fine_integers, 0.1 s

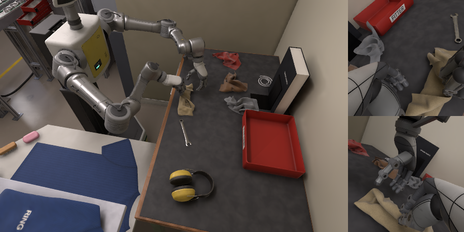R 622 -37 983, 26 12 -96, 96 8 28, 0, tips 17 44 135, 25 55 136, 7 51 136, -11 52 132. L 685 36 988, -39 3 -92, -83 42 37, 74, tips 11 -6 134, 25 -96 136, 7 -96 136, -11 -96 131. Base. Camera 775 -879 1820, -14 61 -78, 98 22 -1
62160,-3708,98349,20132,22232,4141,0,1745,4444,13498,2461,5520,13601,671,5124,13567,-1129,5159,13174,68458,3551,98753,15047,-23605,-3490,7384,1126,-577,13375,2476,-9570,13570,665,-9593,13553,-1145,-9645,13118,0,0,0

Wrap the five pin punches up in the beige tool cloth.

62167,-3691,98345,20135,22227,4138,0,1909,6347,12736,2185,4241,13082,574,4524,13256,-1130,5154,13175,67923,3766,97049,15062,-23596,-3463,7411,1168,-547,13376,2473,-9589,13569,662,-9612,13555,-1141,-9664,13117,15,-16,-1
